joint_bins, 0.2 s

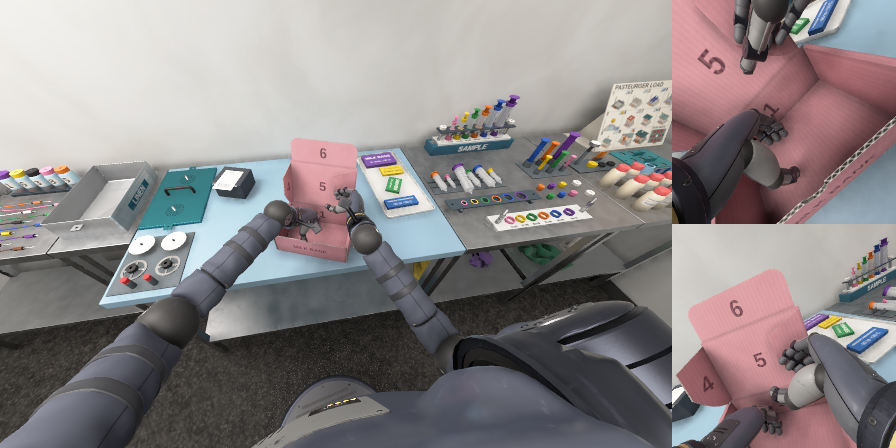R joints 5 12 -14 110 -22 -45 99, 611 -187 1004, 76 46 -46, 58 -80 17, 36, tips 15 21 125, 21 73 125, 4 70 125, -13 73 122, -28 75 110. L joints 50 0 -61 60 39 -53 6, 609 -98 878, 1 -1 -100, -72 70 -1, 51, tips 15 -15 124, 21 -81 125, 4 -81 125, -12 -81 121, -28 -83 109. Torso joints 786. Base. Head -19 50. Camera 120 -24 1494, 61 -21 -76, -33 -94 0

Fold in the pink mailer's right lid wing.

129 128 128 127 128 128 128 99 128 128 128 128 128 128 128 129 128 128 128 128 128 128 128 128 128 128 127 128 128 128 128 128 129 129 128 128 128 128 128 128 128 128 128 128 128 128 128 128 128 128 128 128
